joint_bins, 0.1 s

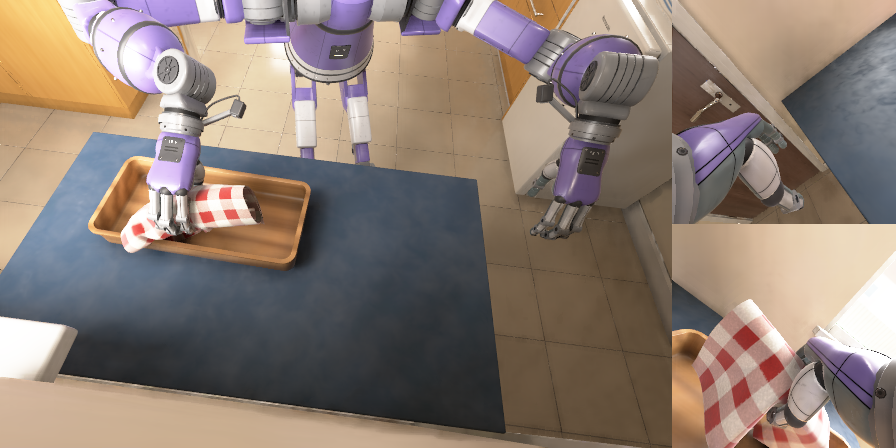R joints 142 81 -103 126 -138 67 -111, 553 -344 93, 32 -11 -94, 92 -23 33, 45, tips 16 15 124, 21 73 125, 4 76 125, -13 76 122. L joints 108 52 -48 91 70 -82 13, 623 262 110, 1 0 -100, -95 31 -1, 70, tips 15 -4 124, 21 -89 125, 4 -89 126, -13 -90 122. Torso joints 288. Base. Camera 874 -166 597, -48 12 -87, 15 99 5

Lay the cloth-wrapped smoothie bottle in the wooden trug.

123 131 126 133 122 127 133 79 128 128 128 128 128 128 128 128 128 128 128 128 128 128 128 128 128 128 128 186 128 128 128 128 128 128 128 128 128 128 128 128 128 128 128 128
